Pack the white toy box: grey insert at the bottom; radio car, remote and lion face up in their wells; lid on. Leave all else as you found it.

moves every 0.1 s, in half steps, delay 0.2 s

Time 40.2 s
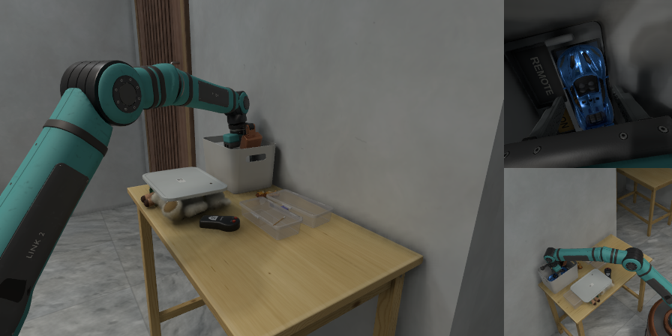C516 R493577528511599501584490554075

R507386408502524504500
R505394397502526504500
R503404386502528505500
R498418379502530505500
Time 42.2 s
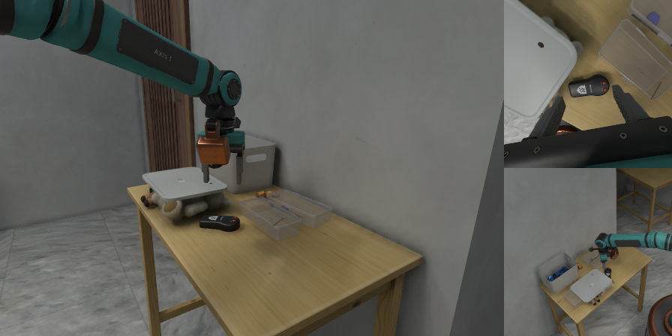C516 R482566437501600500599499485075

R494552489
R497528494
hold
hold
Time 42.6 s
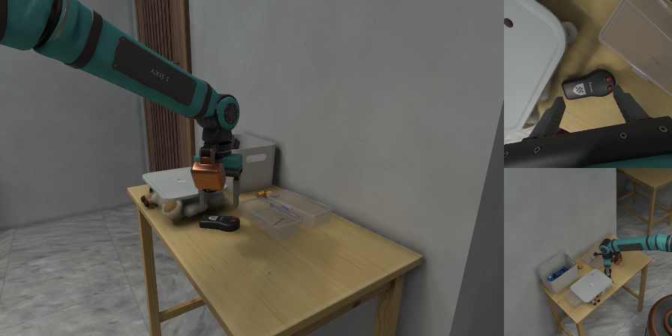C516 R481578433500600500598500481075

hold
R500498498500500500535
hold
hold
hold
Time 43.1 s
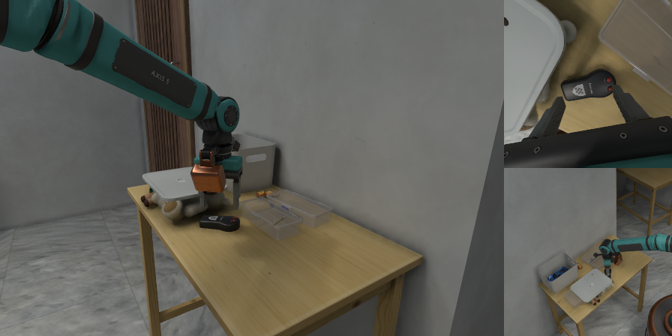C516 R481578433500600500598500481079

R498500498
R497512496
R497528496
R499542496500500498500
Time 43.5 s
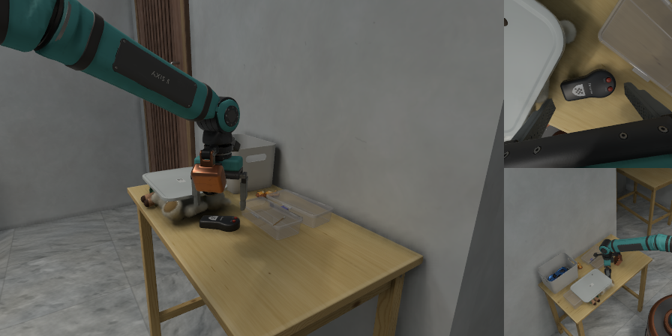C516 R481578433500600500598500481110

R499548496
R500546498
R498538498
R498526498
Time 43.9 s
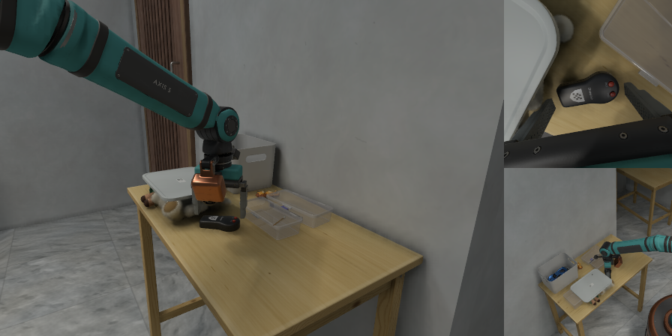C516 R481585433501600500598499481110

hold
hold
hold
hold
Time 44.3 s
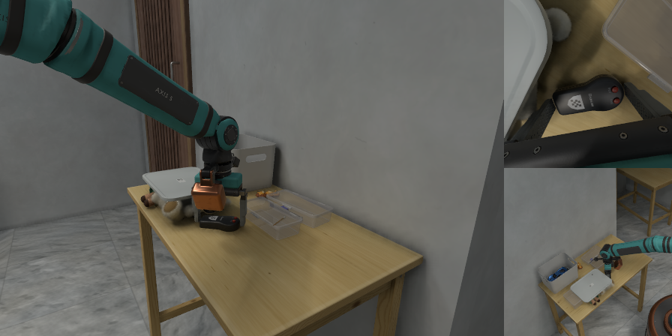C516 R481589432501600500598499481110

R500498498500500500479
hold
hold
hold
hold
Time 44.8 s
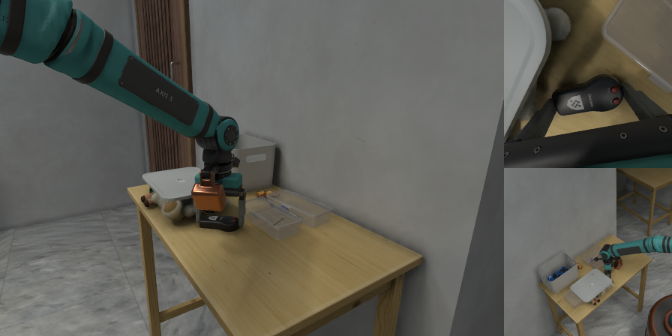C516 R481589432501600500598499481102

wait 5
R500470498
R502438498500496500500
R509402496500486500500
R516382497500470500500
R520378513500454500500
R519382536500438500500
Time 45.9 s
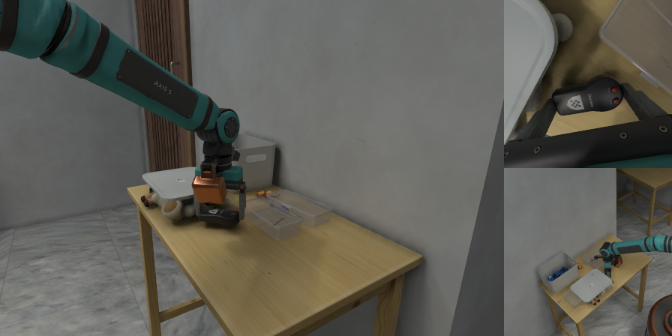C516 R481583432501600500599499483102

R513392571500422500500
R509398602500412502500
R503406627500404502500
R498412642500400502500
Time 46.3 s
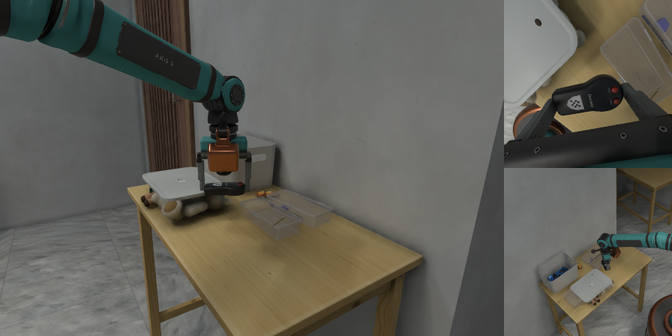C516 R484565437500600500599500512102

R493420652500398500500
R491428657502396501500
R491440660502396501500
R491452663501396501500
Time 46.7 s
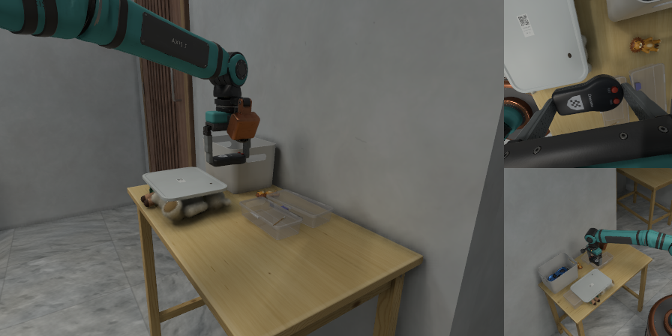C516 R485551457500600499580501560102

R492466664501398502500
R492478665503398501500
R487492664503400503500
R485508658503402503500
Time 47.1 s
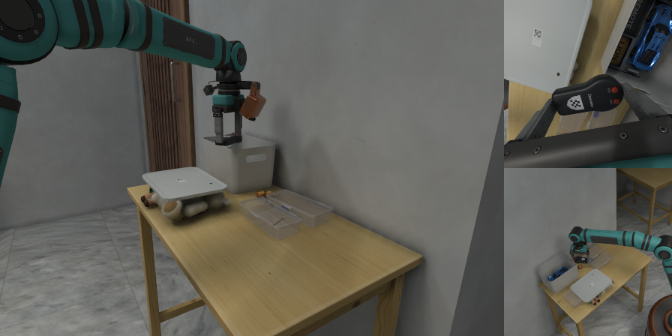C516 R484543482499600499537501593102

R479530643502412502500
R474554625502422502500
R466588606502434500500
R458616588502444501500
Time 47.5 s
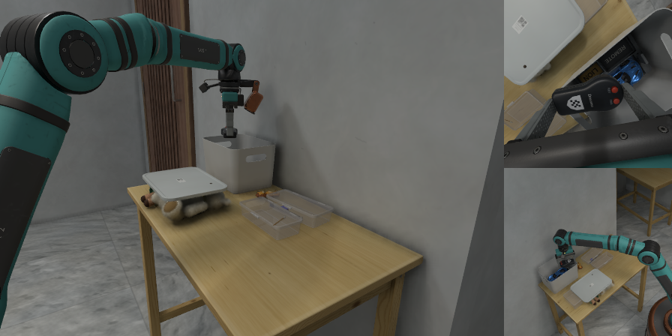C516 R482543507499600499485501599102

R458638570502456501500
R463642549502468501500
R474626527502480501500
R484600512
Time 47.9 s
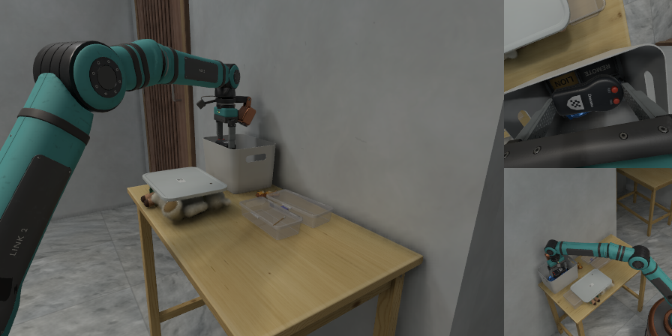C516 R477559522499600499454500589102

R492562502
hold
hold
R498500499
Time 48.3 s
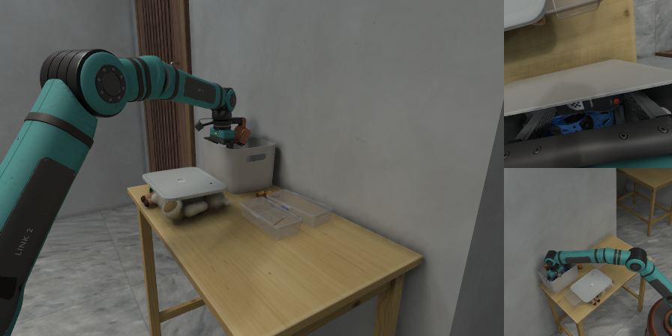C516 R474577526498600499446500584102

hold
hold
R498508499
R498518499
R498528499
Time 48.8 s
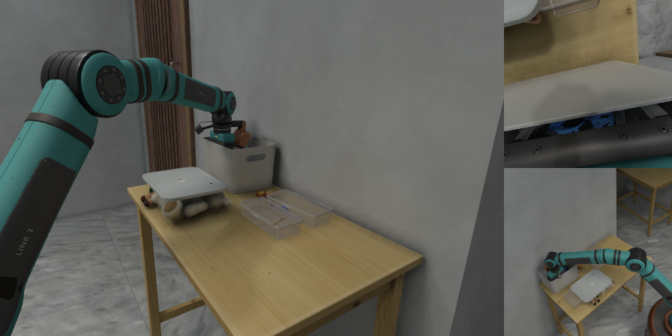C516 R474579526498600499446500584102

R498532499
R498530499
R498524499
R498516499
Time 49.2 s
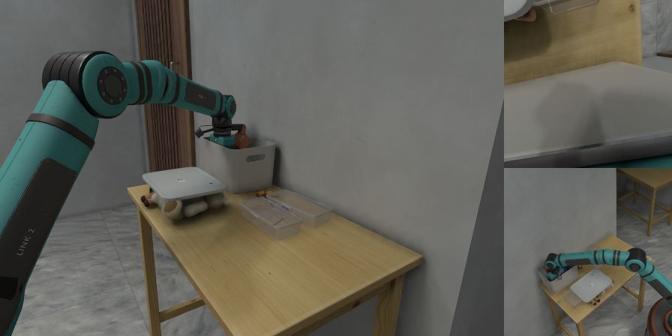C516 R474583526498600499446500584102

hold
hold
hold
R499496497
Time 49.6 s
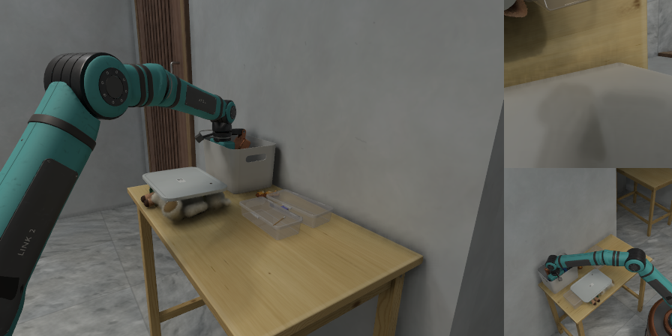C516 R474586526498600499446500584102

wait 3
R498496499500500500510
R498496499500500500506
hold
hold
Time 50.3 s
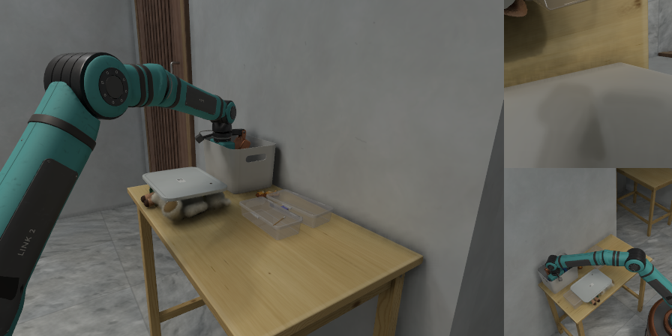C516 R474586526498600499446500584110

R498490499
R498480499
R498470499
R499464497
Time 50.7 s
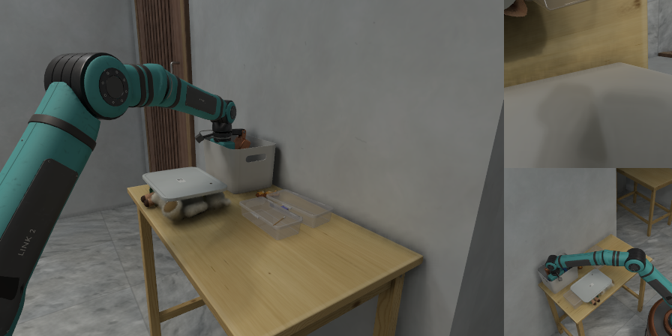C516 R474586526498600499446500584108

R499468497
hold
hold
R498494499
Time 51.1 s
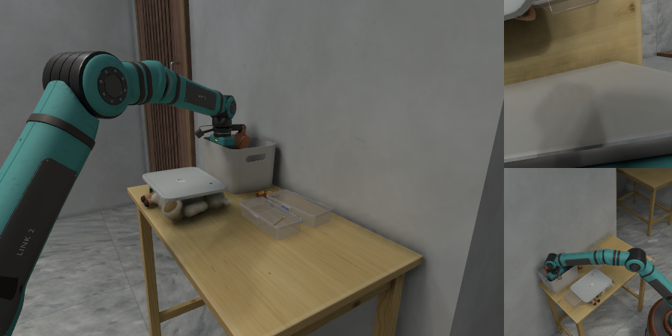C516 R474582526498600499446500584108

hold
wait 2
R499468494500500500486
R501438491502496501500
R508402477506488502500
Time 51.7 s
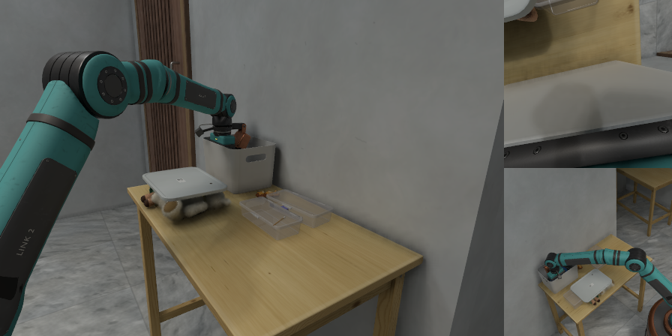C516 R474581526498600499446500584108

R518382461511478502500
R530378448516466501500
R540382437520458499500
R546398432521454499500
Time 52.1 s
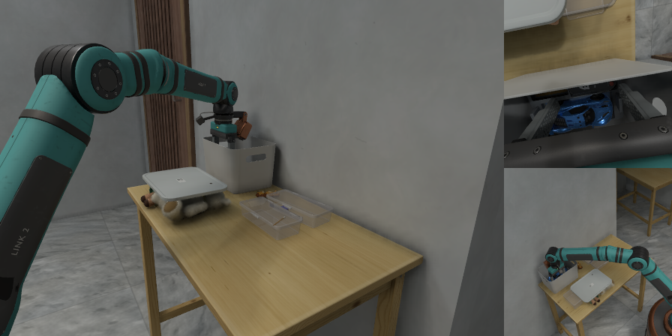C516 R476568523497600502441497580094

R551410430521452497500
R551424429521452496500
R553436427522452494500
R553450425522454493500
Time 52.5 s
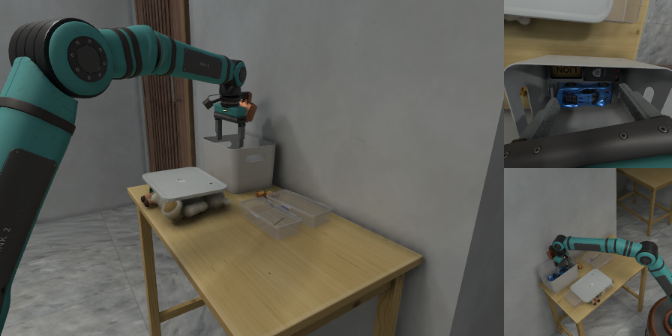C516 R483552513496599512423489563094

R555464423523454492500
R557480422523454492500
R558494421522452491500
R559504420523454488500
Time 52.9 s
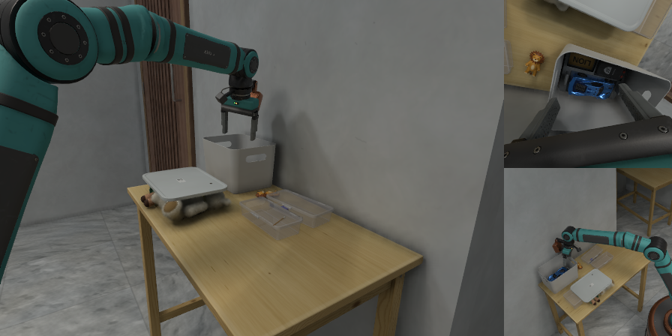C516 R491545502495597523409486540094

R558514420524454488500
R557524422523454486500
R556536425524454486500
R554552430524456483500
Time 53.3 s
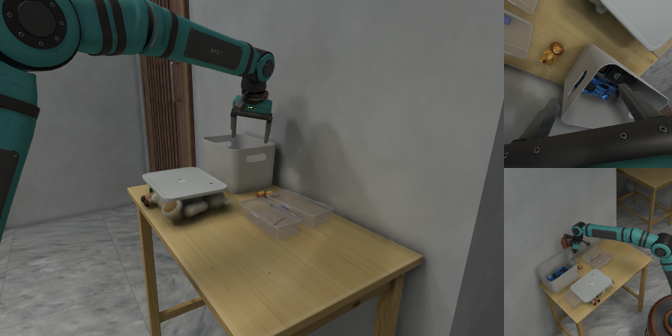C516 R500546490493594533402487514094

R553566436525456483500
R549580443524458480500
R546594453524458480500
R536606473521464483500
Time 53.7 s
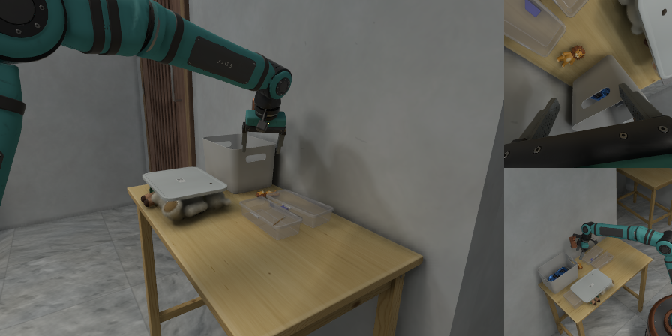C516 R509554480491590544401495489094

R528610491517472485500
R514600512511482490500
R504580522506490493500
R498550520
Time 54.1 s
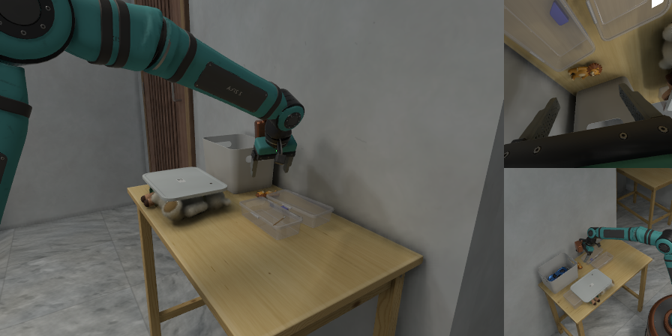C516 R515571476490585551405506471094

hold
hold
R498498499
hold
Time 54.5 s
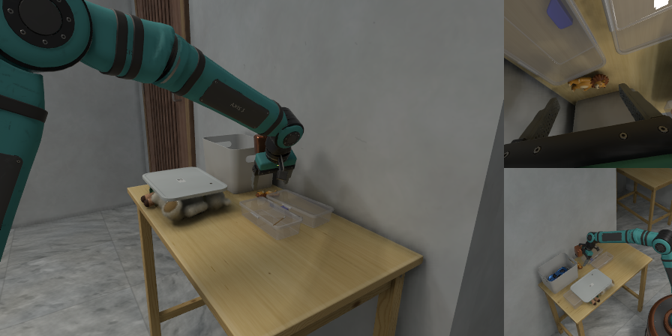C516 R515579479490584553406509468094

hold
R496510505
R494522513
R491536520500502500500
R490542524
R490540524
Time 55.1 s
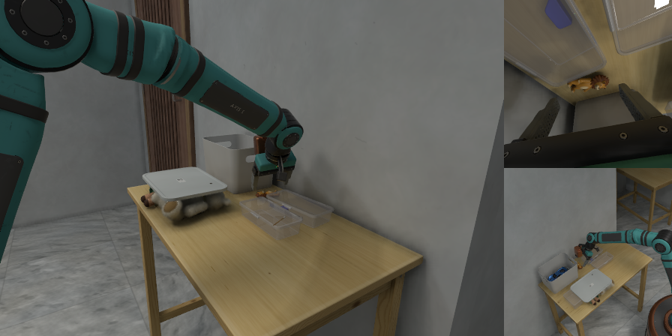C516 R515581480490584553406509468094

R493532521
R496520513
hold
hold
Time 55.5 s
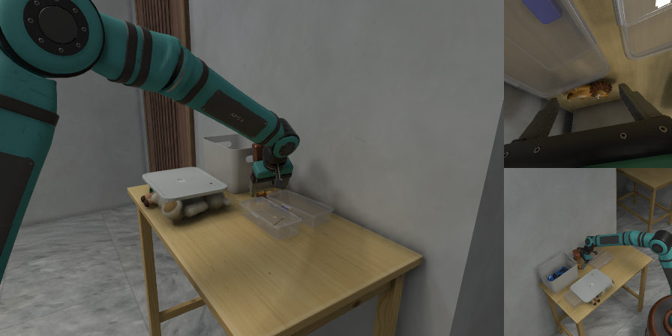C516 R514587484490585553405509469094

hold
hold
R499496497500500500468
hold
hold
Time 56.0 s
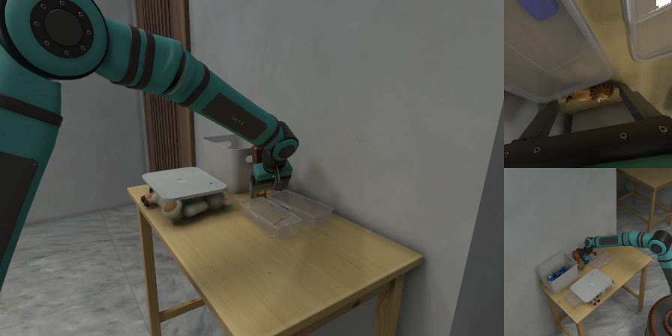C516 R514589485491584553405509469094

hold
hold
hold
hold
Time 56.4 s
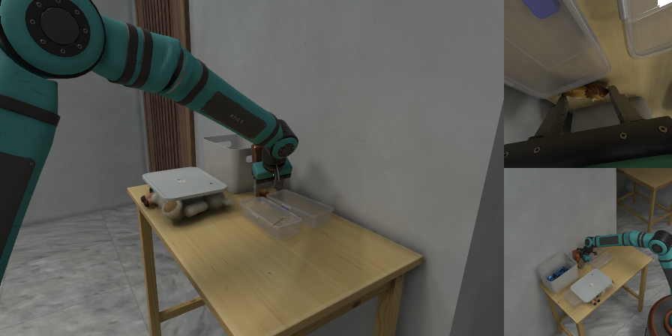C516 R514587484491584553406510469064

R498498499
R498492499
R498484499
R499480497
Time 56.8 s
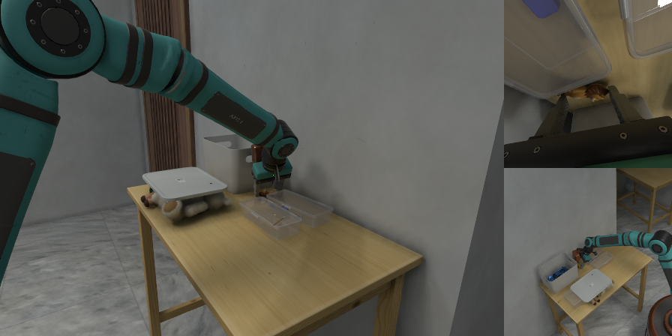C516 R514588484491584553406510469064

R499482497
hold
hold
hold
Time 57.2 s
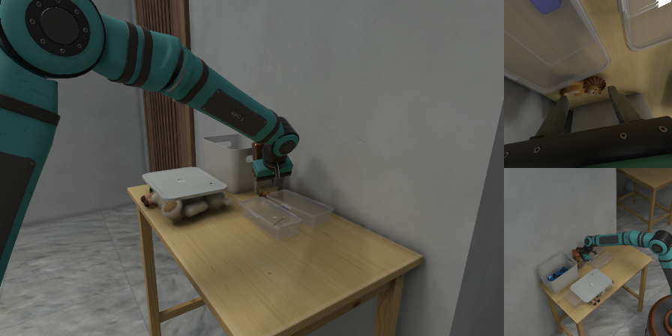C516 R514586484491584553405509469062

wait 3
R496494499
hold
hold
R499496497500500500532
hold
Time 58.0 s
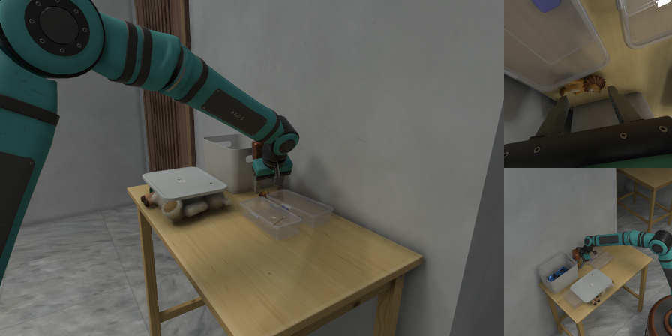C516 R514585485490585553405509469062

hold
hold
hold
hold
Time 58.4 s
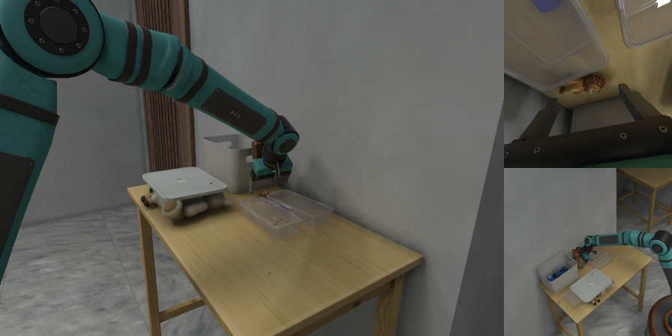C516 R514585484490585553405509469094

R503498497497502501500
R510500495489508507500
R515506494484512510500
R514514496484512512500
R509520497
R505520497
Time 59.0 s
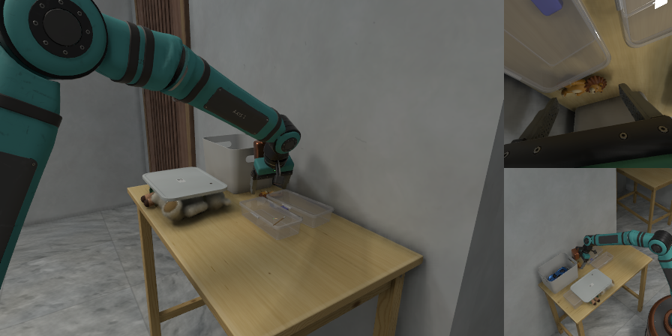C516 R515585484490586550404505471094

R501516496498502501500
R499510498
hold
hold
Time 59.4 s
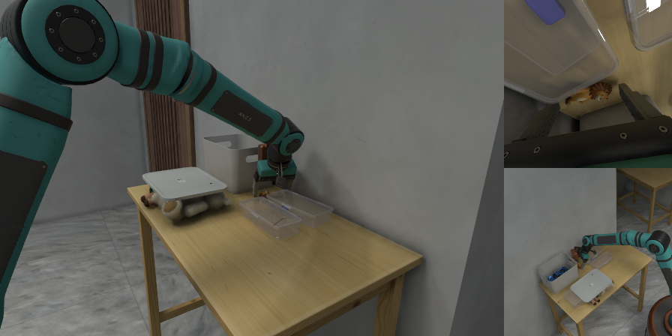C516 R516589484488588546403500474094

hold
hold
R499496498500500500477
hold
hold
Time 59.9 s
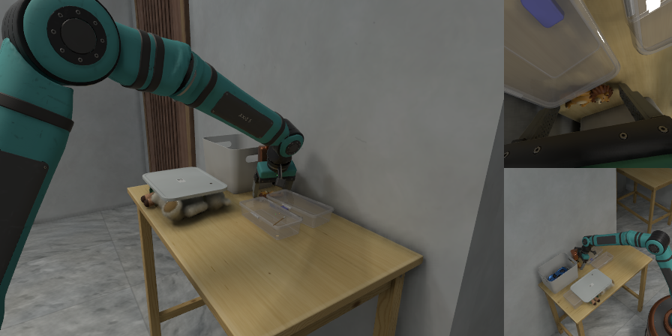C516 R516590484488588545403500475094

hold
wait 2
R495472495500502500490
R491446487500504500500
R479420478498512499500
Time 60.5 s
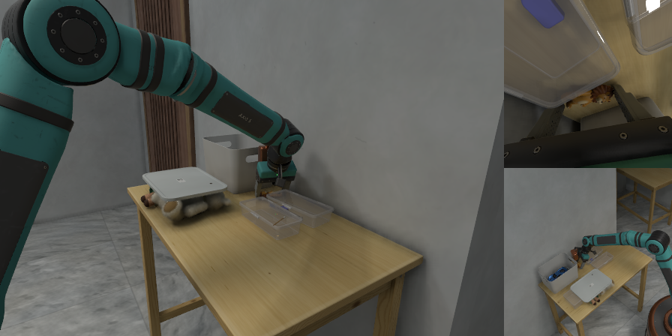C516 R516590484488588545403500475079

R467410467496520499500
R456418450494530499500
R452432435494538499500
R452450421494544499500
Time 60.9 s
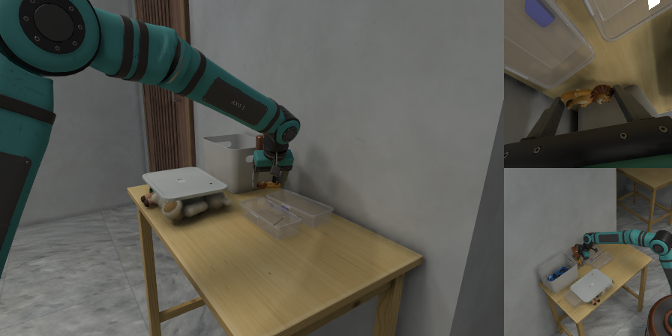C516 R513579481491589545402500481078

R454464412494548499500
R457476408496548500500
R457482406496550500500
R459488405498550498500
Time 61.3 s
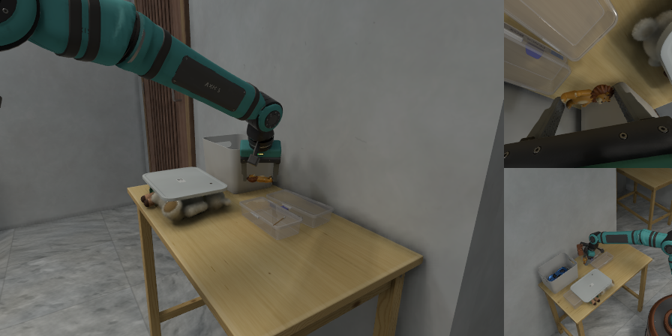C516 R506572469502590543400500504078

R458492405498550498500
R457498405500550498500
R458502406501550498500
R459510409503550497500
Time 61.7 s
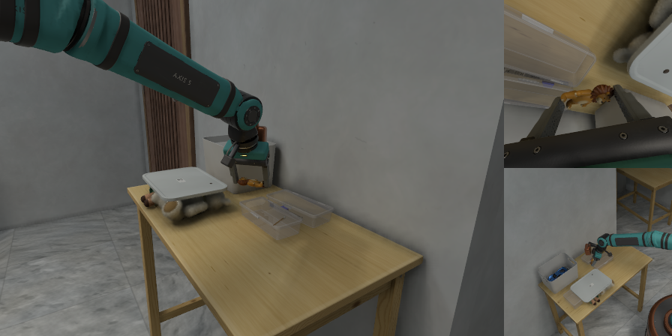C516 R500570455513591540405500531078

R460520413505548496500
R463534420505546497500
R469550430505542497500
R479566446505536497500
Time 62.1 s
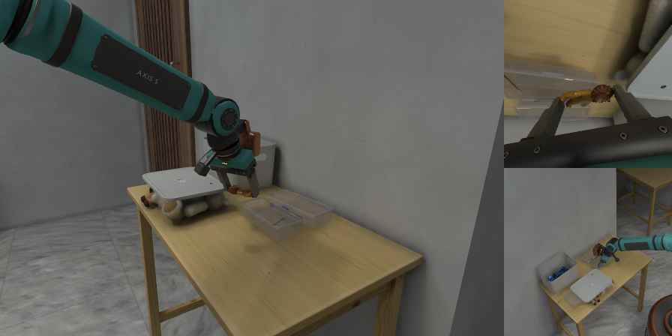C516 R494572441525590537416501555078

R489578460503528498500
R497576476503518497500
R500564486501510499500
R499540493
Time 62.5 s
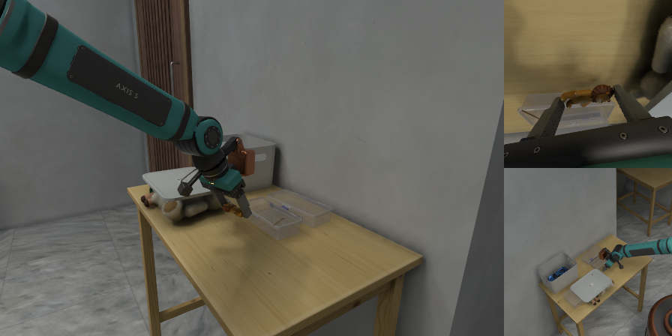C516 R491582433533588533428500569078

R499520496
hold
hold
R499498499
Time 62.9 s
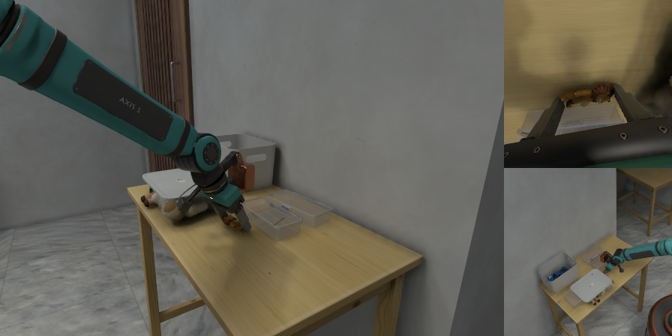C516 R491590432534588533430500572078

hold
R499498499500500500516
hold
hold
R499496499
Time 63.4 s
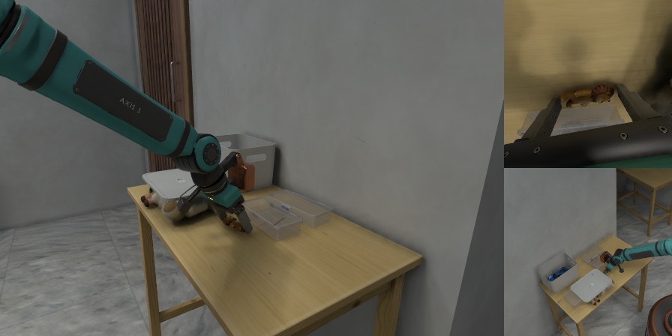C516 R491590432534588533430500572094

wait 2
R499496499492500506500
R497494497483502512500
R497494497473502519500
R497494497469502523500
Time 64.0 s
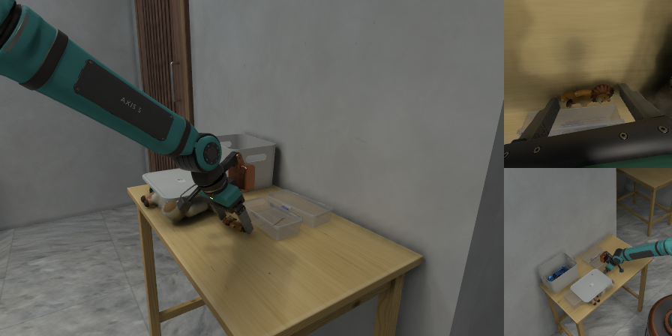C516 R491590432533589531430501572094

R497494497468502525500
R494496497467502526500
R494498497465502525500
R494498497467502523500
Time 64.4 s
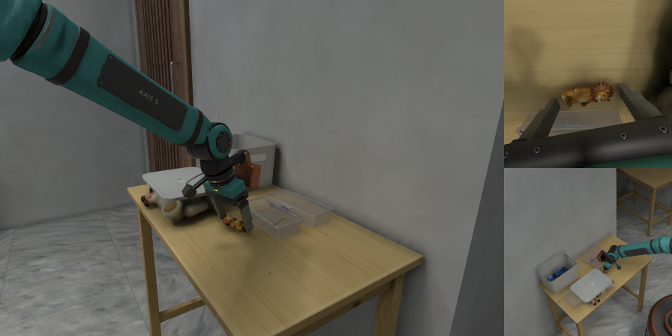C516 R491589431523596516431504572094

R497498497471500522500
R497498497476500519500
R497498497483500512500
hold
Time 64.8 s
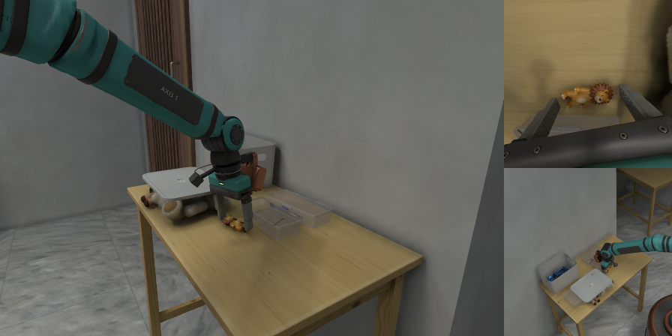C516 R490589431510599499431508572094

hold
hold
hold
hold
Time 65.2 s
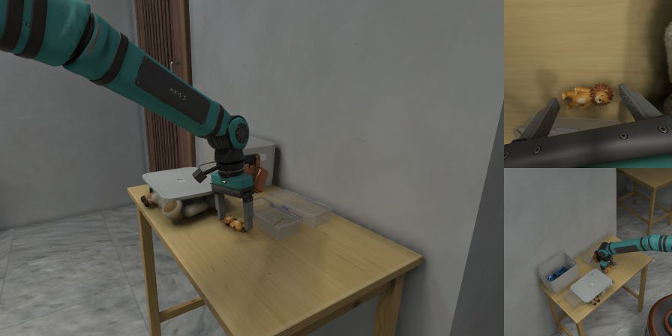C516 R490589431507600494430509571094

hold
R499498499
R499500499
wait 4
R499496499500500500477
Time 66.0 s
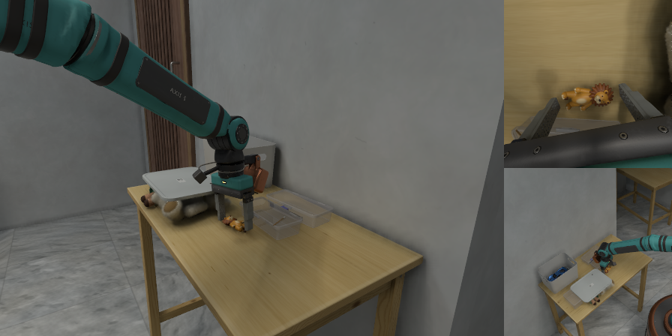C516 R490590431507600494430509571094

hold
hold
R499498499
hold
R499498499501500501493
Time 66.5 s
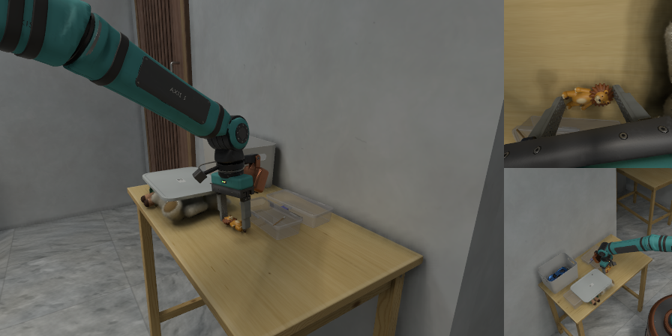C516 R490589431507600493430509571076

R499498499501500501504
hold
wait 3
R499470499
R497438503
